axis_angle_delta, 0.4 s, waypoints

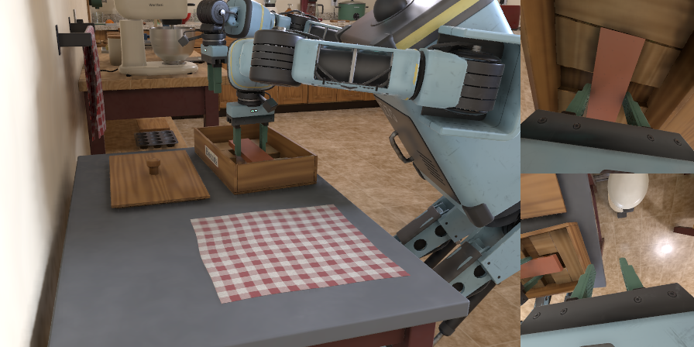R 528 -375 164, 0 1 -100, 30 -95 -1, 44. L 439 -138 46, 1 -4 -100, 96 29 -1, 56. Base. Camera 510 1111 416, -7 -94 -33, -100 8 0

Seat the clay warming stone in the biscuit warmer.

right position: 0.0 0.0 0.0; rotation: -0.33 -0.22 -0.92 0.6
left position: 0.0 0.2 -0.7; rotation: -0.86 -0.35 -0.37 0.2; gripper: 4.2
base: 0.0 0.0 0.0
